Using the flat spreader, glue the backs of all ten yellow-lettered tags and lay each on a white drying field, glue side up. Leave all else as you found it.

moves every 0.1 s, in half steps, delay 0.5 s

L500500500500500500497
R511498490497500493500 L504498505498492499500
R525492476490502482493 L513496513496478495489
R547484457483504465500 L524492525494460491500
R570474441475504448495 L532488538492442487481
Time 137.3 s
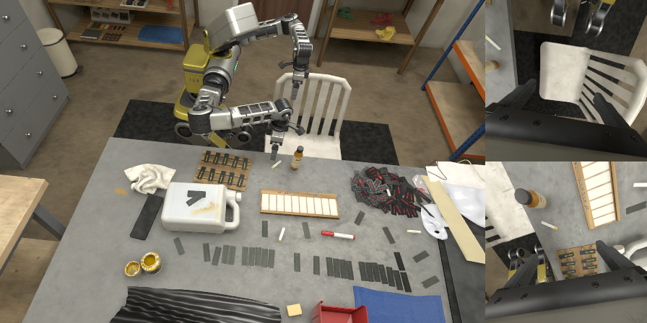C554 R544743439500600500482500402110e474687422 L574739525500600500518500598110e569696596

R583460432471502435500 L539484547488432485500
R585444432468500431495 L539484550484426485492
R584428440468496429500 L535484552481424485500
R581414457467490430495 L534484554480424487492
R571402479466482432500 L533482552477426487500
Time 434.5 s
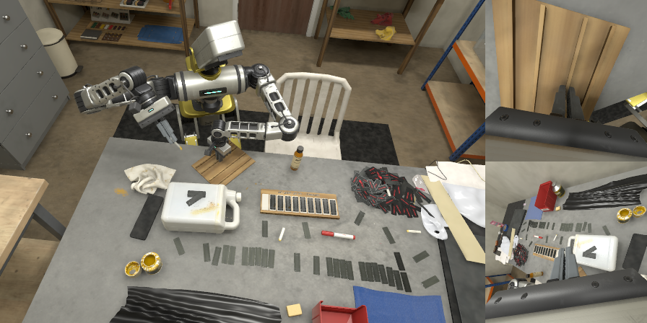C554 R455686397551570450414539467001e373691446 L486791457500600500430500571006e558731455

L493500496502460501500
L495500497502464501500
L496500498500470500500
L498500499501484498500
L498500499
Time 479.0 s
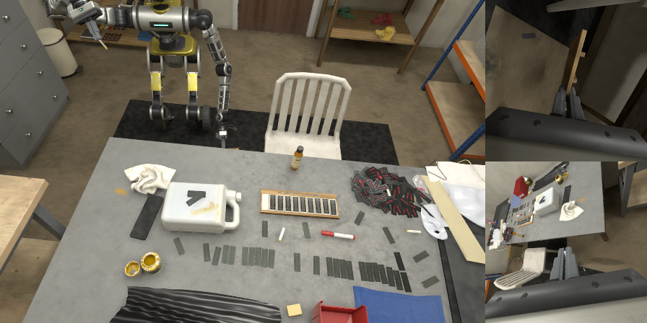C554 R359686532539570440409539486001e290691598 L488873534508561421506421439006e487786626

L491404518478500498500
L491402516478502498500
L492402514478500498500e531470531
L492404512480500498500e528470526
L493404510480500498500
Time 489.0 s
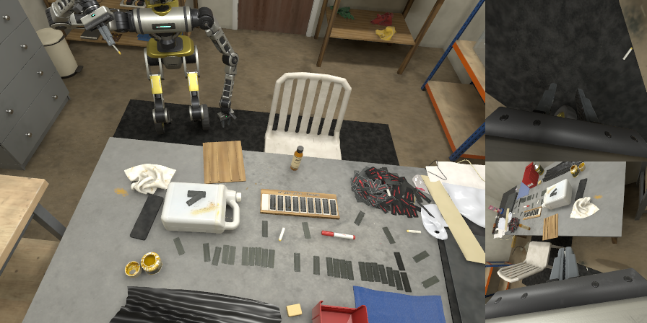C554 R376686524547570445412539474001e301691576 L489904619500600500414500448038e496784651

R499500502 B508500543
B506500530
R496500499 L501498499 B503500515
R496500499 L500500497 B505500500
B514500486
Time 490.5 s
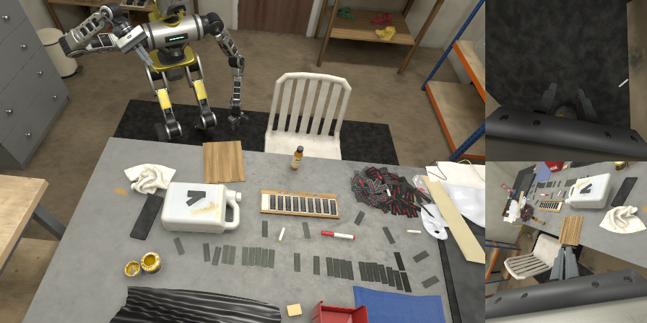C554 R419686490558570458420539454001e331691527 L507905609500600500429500430038e507784639

R501498503 B511499489
R503498504 B508500495
B517500491
R502502496 L500500500 B533500483
B546499476
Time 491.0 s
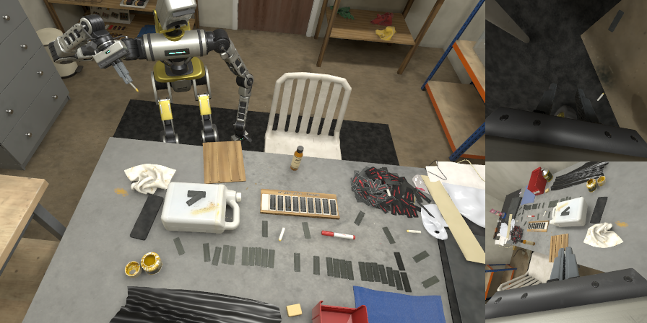C554 R405686464549570448413539469001e325691517 L513905565500600500417500444038e518784596

B555499472
R498502499 B558499470
B556499471
L500500500 B550498474
R499498502 B539499480
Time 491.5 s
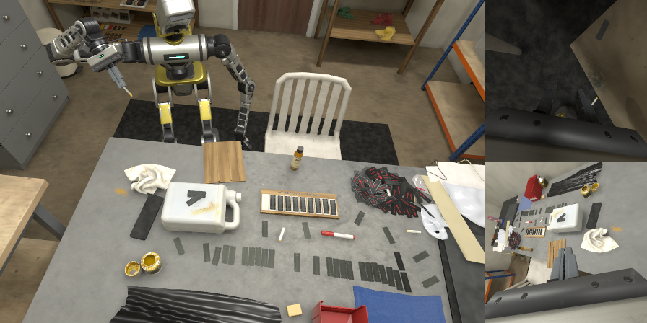C554 R402685458547569446412539473001e324691511 L513905555500600500415500447038e520784582

B526500487
R503498503 B511500494
R501498502
hold
hold
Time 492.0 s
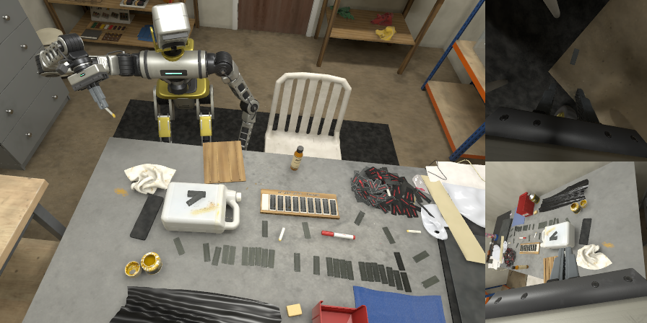C554 R392686432541570441410539482001e320691493 L514904516500600500410500456038e523784542

hold
hold
hold
R500504500 L500504500
R500514500e500514500 L500514500e500514500
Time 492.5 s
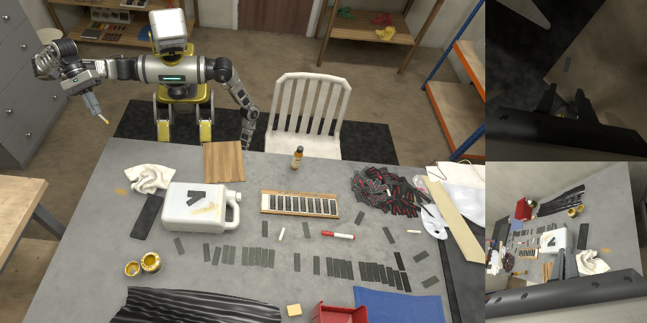C554 R388686424539570440409539485001e319691489 L513904504500600500409500460038e523784533

R500526500e500526500 L498524499e502526501
R500534500e502534499 L500534500e504534501
R500540500e500540500 L502542501e498540499
R500550500e498546501 L500550500e491546495
R500552500e498546501 L498550499e490546493
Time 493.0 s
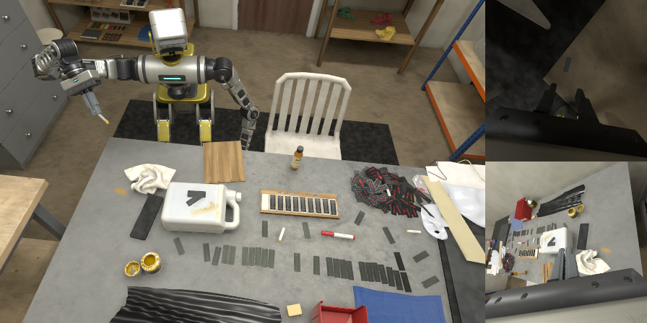C554 R388686424539570440409539485001e319691489 L513905504500600500409500460038e523784533

R500546500e498542499 L498546499e495544496
R500540500e500540500 L500540500e500542500
R500540500e500540500 L502540501e500540500
R500538500e500540500 L502538501e502538501
R500540500e500540500 L500540500e500540500
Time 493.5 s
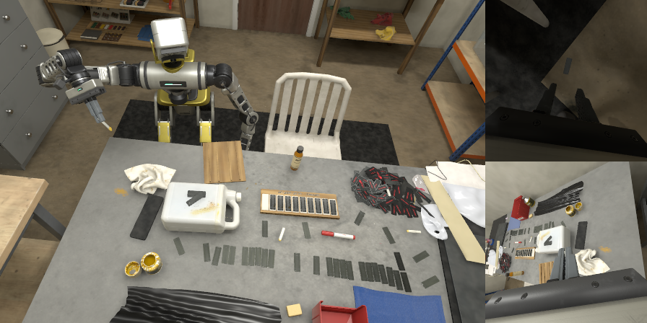C554 R388696424539570440409539485001e319701490 L513915504500600500409500459038e522794533

R500538500e500540500 L500540500e501540502
R500540500e500540500 L500540500e501542502
R500542500e500542500 L500542500e500542500
R500542500e500542500 L500542500e499542498
R500538500e500540500 L500538500e502540501
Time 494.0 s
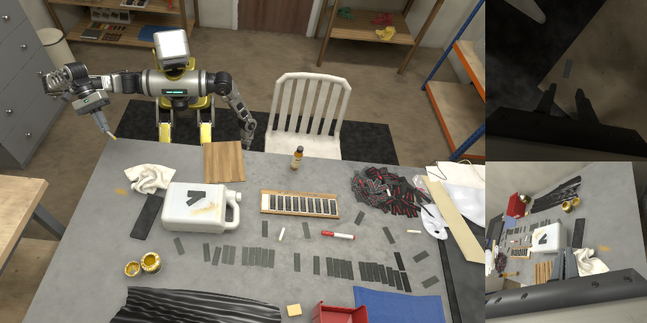C554 R389708424539570440409539485001e319713490 L513927504500600500409500460038e521806532

R500538500e500540500 L500538500e502538501
R500540500e500540500 L502540501e502540501
R500542500e500542500 L500542500e500542500
R500540500e500542500 L500540500e501542502
R500540500e500540500 L500540500e501540502
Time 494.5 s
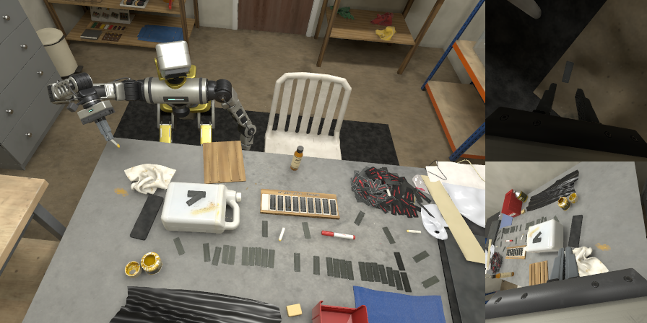C554 R389719424539570440409539485001e319724490 L513938504500600500409500460038e521817532

R500540500e500540500 L500540500e502540501
R500538500e501540498 L500538500e504540501
R500532500e502536499 L500532500e509536507
R500522500e504528499 L500524500e510528507
R500512500 L500512500e505514504
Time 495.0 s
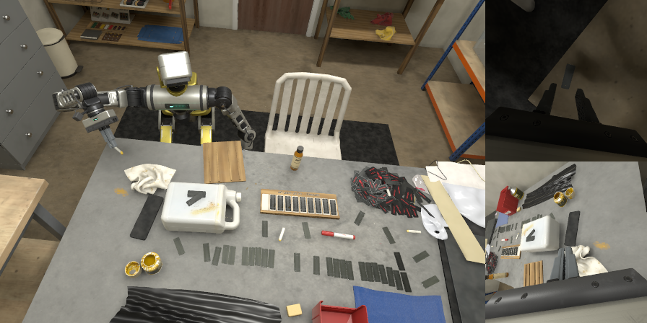C554 R388730424539570440409539485001e319735490 L513949504500600500409500460038e522828532

hold
hold
R500502500 L498502499
hold
hold
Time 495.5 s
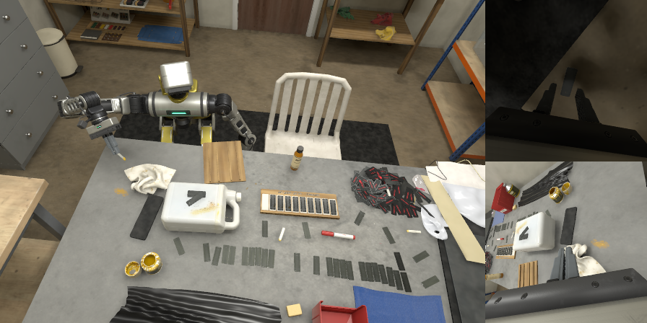C554 R388740424539570440409539485001e319745489 L513959504500600500409500459038e523838533

L499510498500500500497
L497522497500502500496
L494526498
L496524499500502500500
L497522497
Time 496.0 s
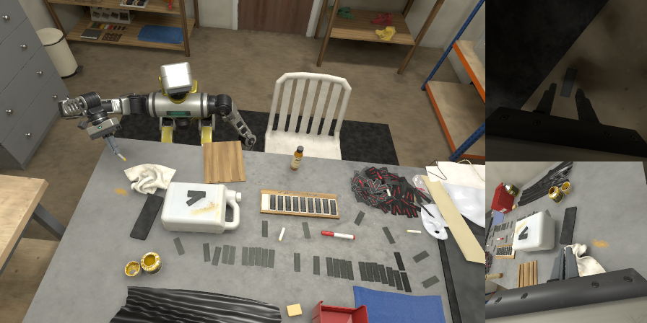C554 R388740424539570440409539485001e319746489 L513959504500600500409500460038e523839533

L496518499
L498512499
L500508500
L501504498
hold
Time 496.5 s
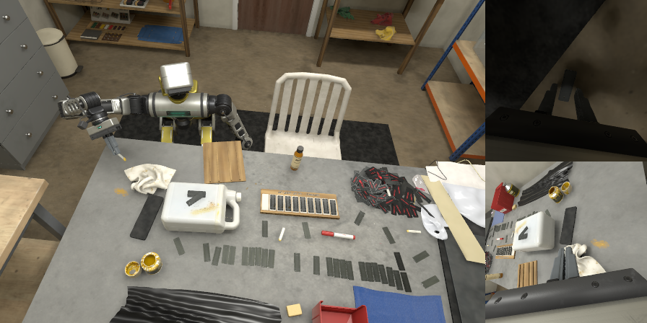C554 R388740424539570440409539485001e319746489 L512964504500600500408500461034e517841529

hold
hold
hold
hold
L499500504
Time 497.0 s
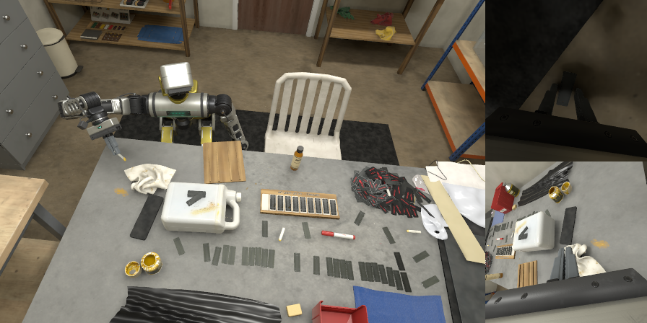C554 R388740424539570440409539485001e319746489 L512967504500600500408500461034e512843526

hold
hold
hold
L500502500
hold
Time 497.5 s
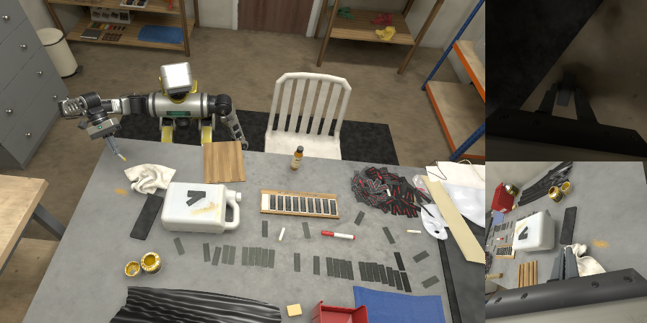C554 R388740424539570440409539485001e319746489 L512967503500600500408500461034e512843526

hold
hold
hold
L500502500
hold
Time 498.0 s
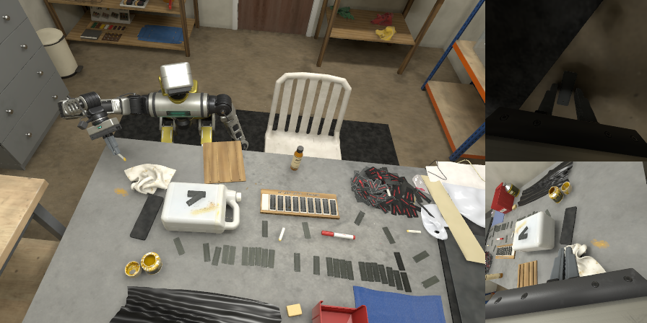C554 R388740424539570440409539485001e319746489 L512967504500600500408500461034e512843526

hold
L500502500
hold
hold
L500502500500500500496
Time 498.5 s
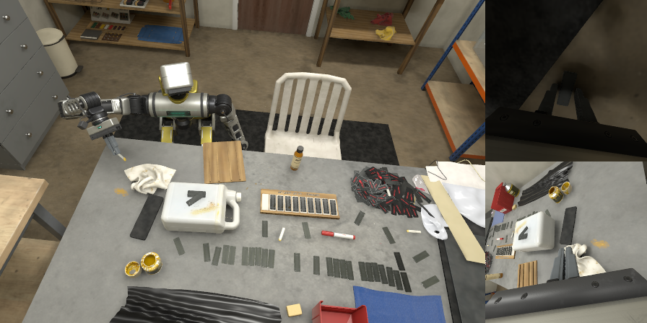C554 R388740424539570440409539485001e319746489 L512967504500600500408500461034e511843526

hold
L500502500500500500494
L498500501
L499500502500500500503
hold
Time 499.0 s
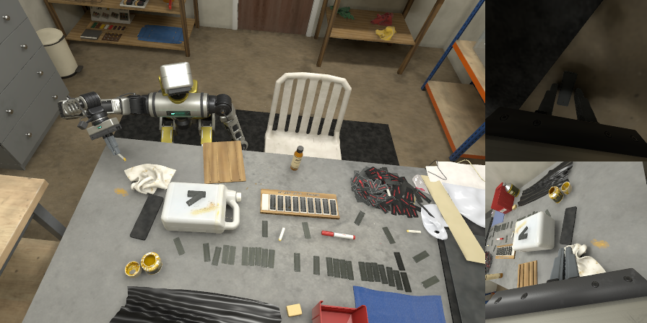C554 R388740424539570440409539485001e319746489 L512967504500600500408500461033e511843526

hold
hold
L500500500500500500497
hold
L500500500500500500496
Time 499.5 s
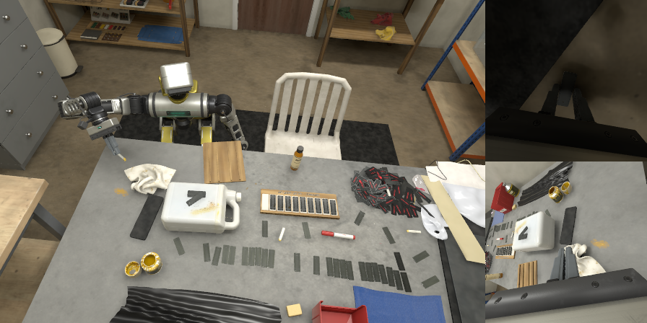C554 R388740424539570440409539485001e319746489 L512967504500600500408500461027e511843526

hold
L500500500500500500490
L500500500500500500490
L500500500500500500490
hold
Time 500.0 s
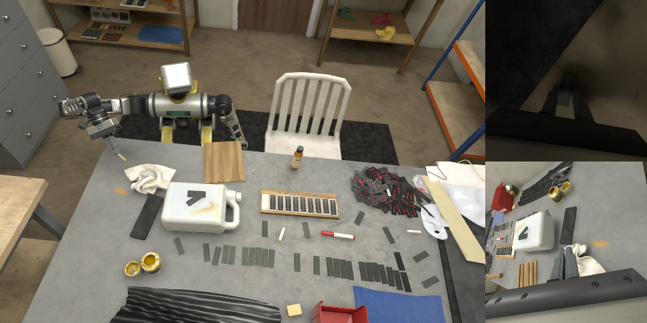C554 R388740424539570440409539485001e319746489 L512967504500600500408500461026e511843526

hold
hold
hold
hold
hold
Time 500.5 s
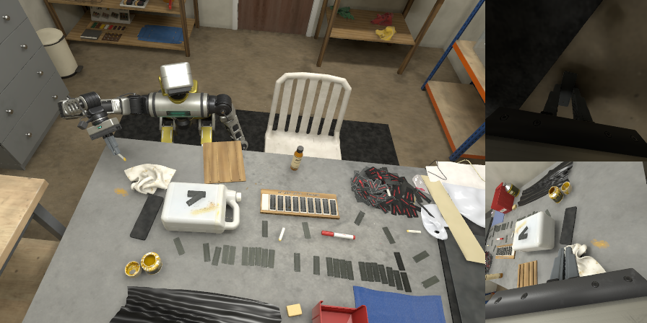C554 R388740424539570440409539485001e319746489 L512967504500600500408500461023e511843526

L501498498
hold
hold
hold
hold
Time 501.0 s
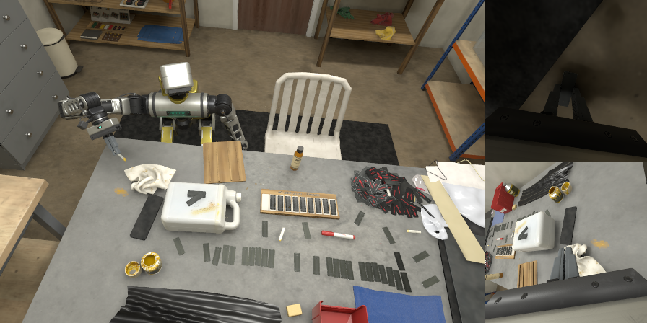C554 R388740424539570440409539485001e319746489 L512967504500600500408500461023e511843526

R500496500 L500496500e499496498
R500486500e500486500 L500486500e499486498
R500476500e500476500 L500476500e498476499
R500468500e500466500 L500466500e498466499
R500458500e500458500 L500458500e503458503
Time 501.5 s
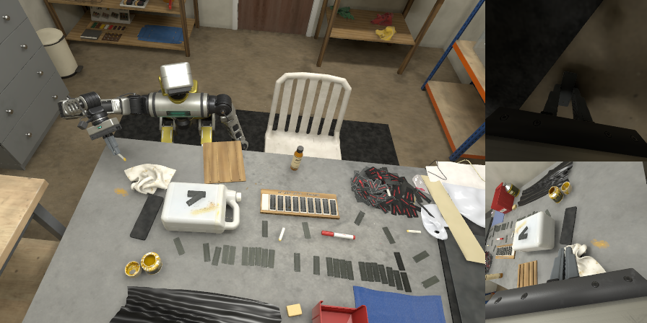C554 R388740424539570440409539485001e319746489 L512967504500600500408500461023e512843526

R500450500e502454499 L500450500e516454511
R500448500e505454497 L500448500e521452512
R500454500e502458499 L500454500e511456505
R500460500e500460500 L499460502e502460501
R500462500e500460500 L499460502e502460501
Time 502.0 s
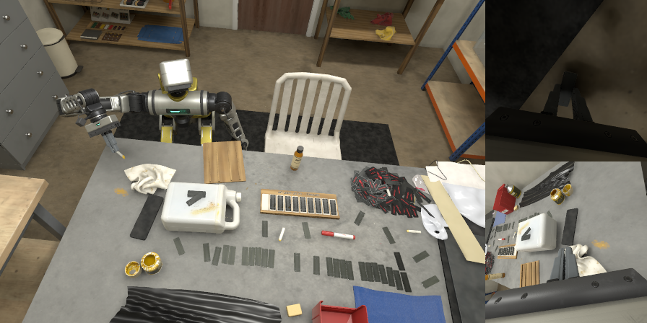C554 R388735424539570440409539485001e319741489 L512962504500600500408500461023e512838526

R500462500e500462500 L500460500e498460499
R500460500e500460500 L500460500e496460499
R500458500e499458502 L500458500e500458500
R500460500e499458502 L501460498e499460498
R500460500e500460500 L500460500e500460500
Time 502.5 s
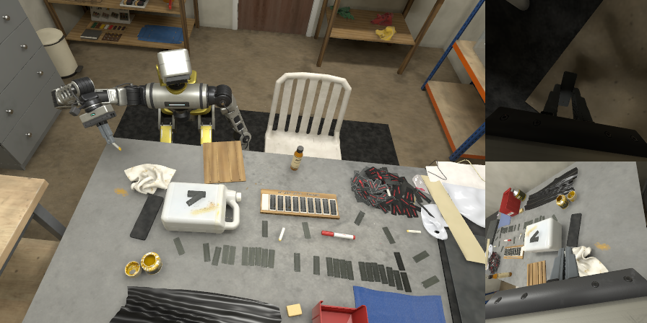C554 R389723424539570440409539485001e320729489 L512950504500600500408500461023e515826528

R500462500e498462499 L498462499e496460499
R500460500e500460500 L502460501e498460499
R500460500e500460500 L500460500e498460499
R500458500e500458500 L500458500e504458501
R500460500e500460500 L500460500e502460501
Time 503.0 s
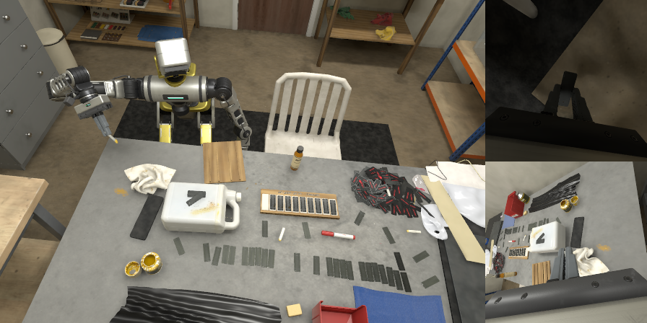C554 R389711424539570440409539485001e320717489 L512938504500600500408500461023e515815527

R500460500e500462500 L502460501e500460500
R500460500e500460500 L500460500e500460500
R500462500e499460502 L500460500e498460499
R500464500e498462501 L500462500e493462496
R500468500e496464501 L498468499e482464489
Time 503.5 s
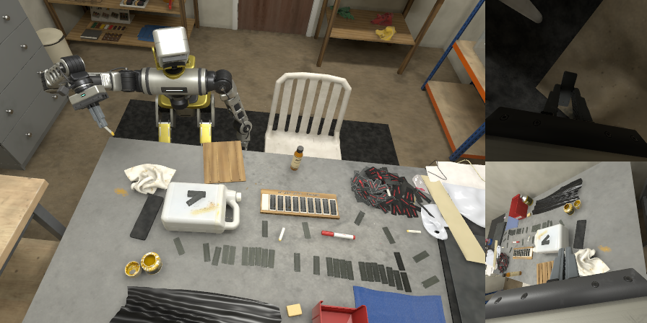C554 R389700424539570440409539485001e320706489 L512927504500600500408500461023e515804528

R500476500e495470503 L498476499e479472488
R500486500 L498486499e488484492
Le499496498
hold
hold
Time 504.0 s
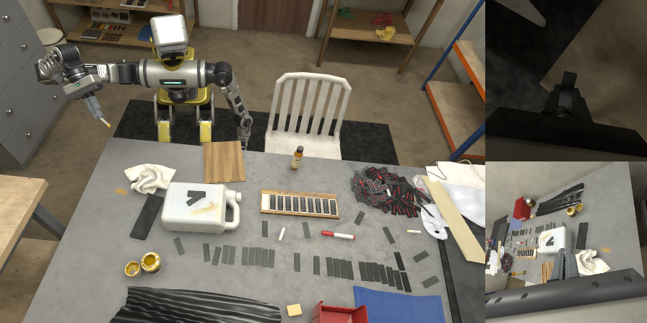C554 R389689424539570440409539485001e320695489 L512916504500600500408500461023e514793527

hold
B498500500
B492500500
B483500500
B473500500
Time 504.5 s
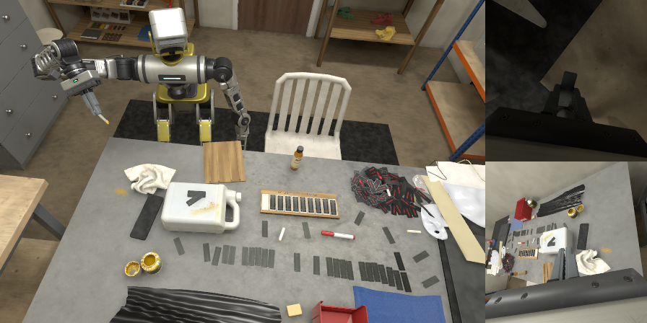C554 R389686424539570440409539485001e319691489 L512913504500600500408500461023e512789525

B464500500
B455500500
B448500500
B443500500
B439500500
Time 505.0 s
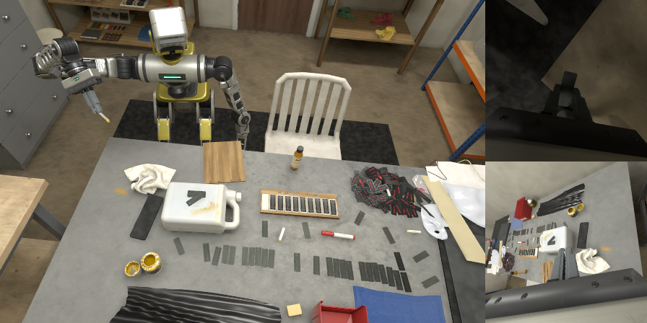C554 R388686427539570440409539485001e319691493 L512913507500600500408500461023e512789529

B435500499
B433500499
B432500500
B433500500
B435500500
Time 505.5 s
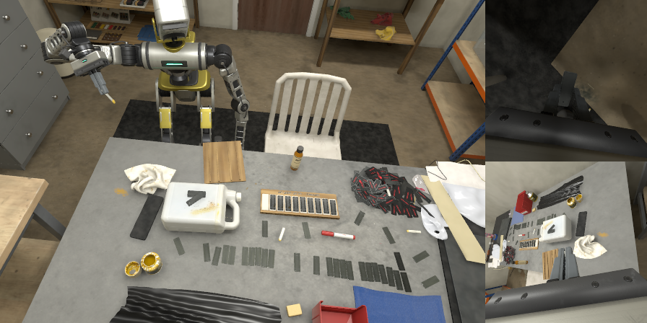C554 R388686450539570440409539485001e318691518 L511913529500600500408500461023e511789554

B439500500
B444500500
B450500500
B458500500
B466500500
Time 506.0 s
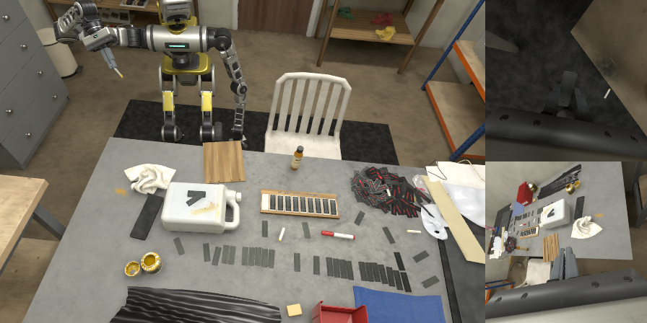C554 R386686490539570440409539485001e317691555 L510913569500600500408500461023e509789591

B474500500
B483500500
hold
hold
hold
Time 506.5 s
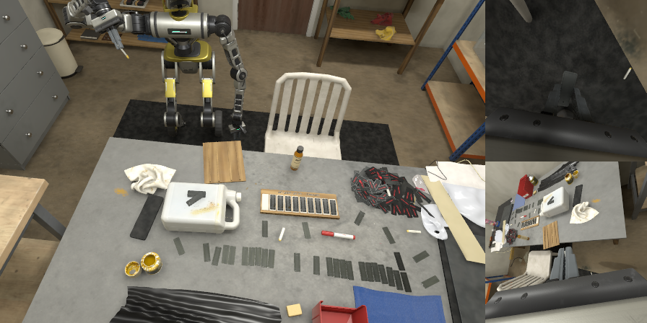C554 R385685519539570440409539485001e316691585 L509912599500600500408500461023e508789620

hold
hold
hold
L501500498
L496498491
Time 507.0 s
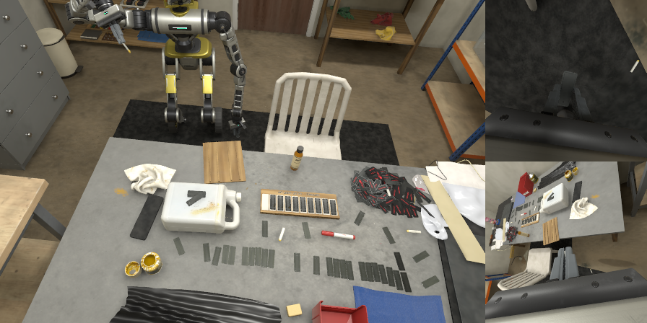C554 R385686527539570440409539485001e316691592 L508913606500600500408500461023e508789628

L491494473500504500500
L484488452500506500500
L478480431500508500500
L472472415500510500500
L468464400500514500500
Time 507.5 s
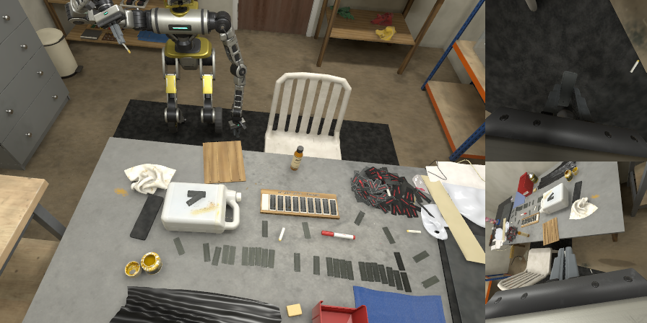C554 R385686527539570440409539485001e316691592 L508913606500600500408500461023e508789628

L461454387500516500500e498484439
L456440377500520500500e501478432
L452428374500524500500e499474429
L445414370502526501500e496466426
L441398371502530501500e497462422
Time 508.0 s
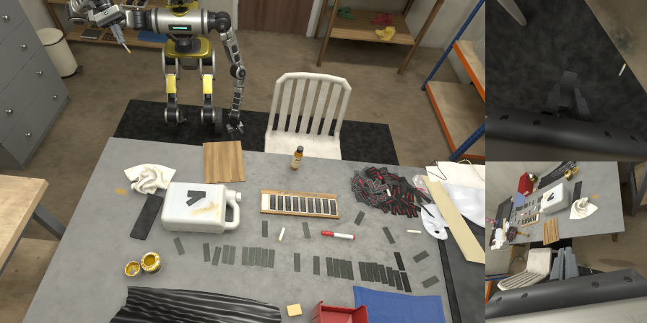C554 R385686527539570440409539485001e316691592 L505909594500600500406500466023e508788622

L437384376500536500500e499454423
L437370386500540500500e500444425
L437358399500544500500e502436426
L439348414500548500500e507430431
L442340434502552501500e510424436
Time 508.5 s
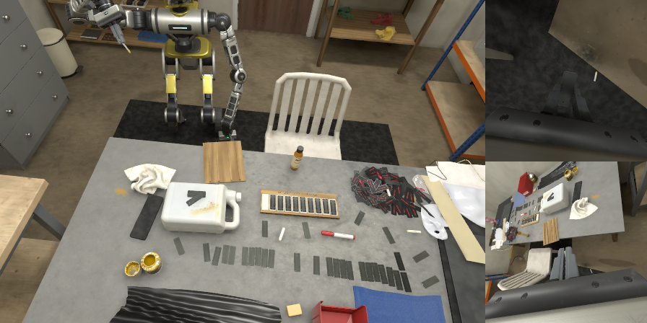C554 R385686527539570440409539485001e316691592 L491891558500600500401500486023e508782603

L445336453502556501500e514418444
L453336474502558501500e519414454
L464340496502558501500e526414466
L473350513502558501500e529416477
L484368527502556501500e533418486
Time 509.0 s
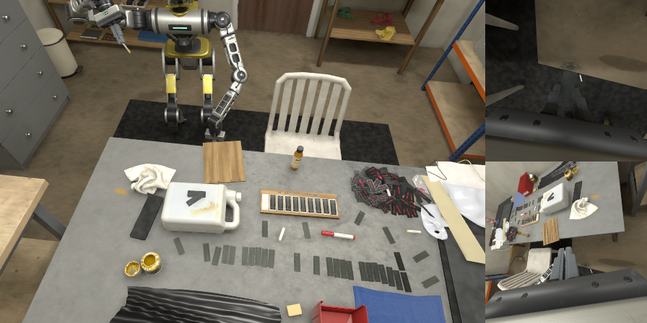C554 R385686527539570440409539485001e316691592 L474854528500600499403501526023e509766583

L494384536502552501500e535426495
L501400542502546501500e534438503
L507414541502542501500e535448510
L511428541502536501500e534454514
L514440539502530501500e531458515
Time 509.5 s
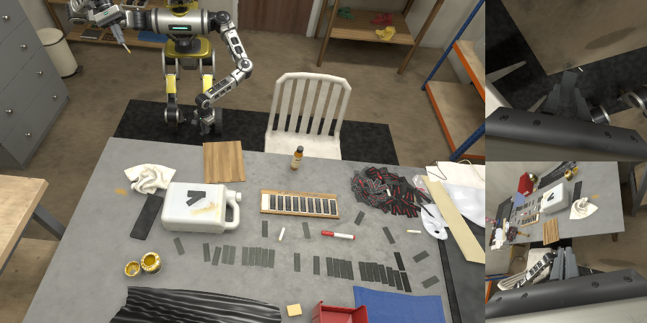C554 R385686527539570440409539485001e316691592 L464813522500600499427501569023e515743571

L514452533502526501500e523468513
L511464526502520501500e520474512
L509474519500514500500
L505486512500508500500
L503494505
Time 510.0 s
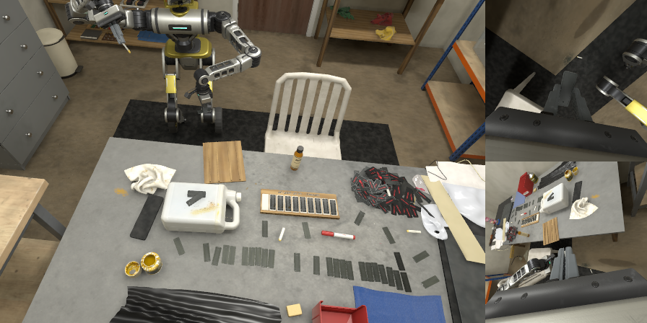C554 R385686527539570440409539485001e316691592 L464783534500600500468500595023e524726573

hold
hold
hold
hold
B502500502
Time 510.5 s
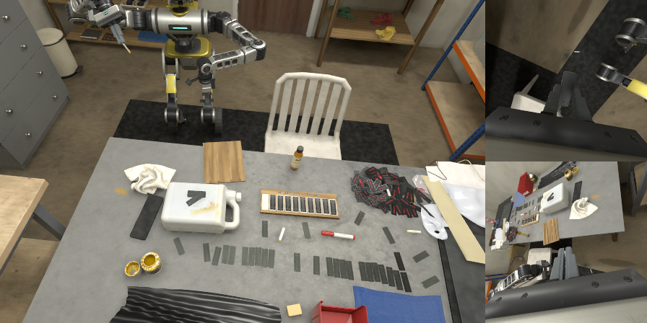C554 R385686527539570440409539485001e316691592 L467774540500600500485500599023e529719576

B510500511
B522500525
B535501539
R504502495 L503502499 B545502551
B553503560
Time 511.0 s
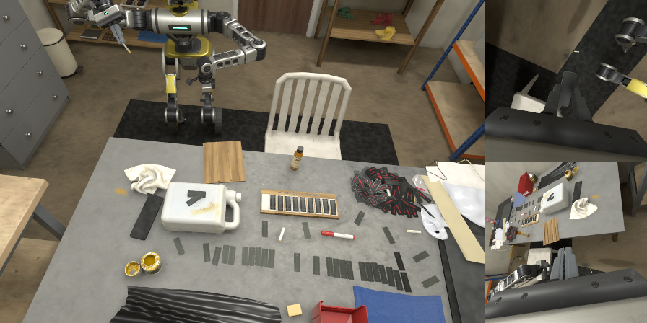C554 R385686527539570440409539485001e316691592 L467773541500600500485500599023e530719576

B559504567
B562504571
B562504572
B560504569
B555504563
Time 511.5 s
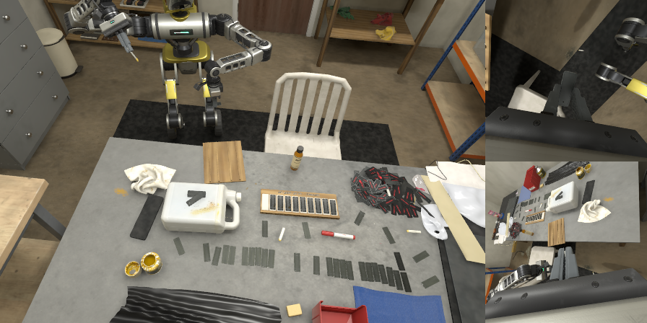C554 R396685512545569444411539477001e324691566 L477773533500600500476500597023e538719573

B548503555
B538502544
B526501531
R497498503 B513500516
R494498503 L497498500 B506500502
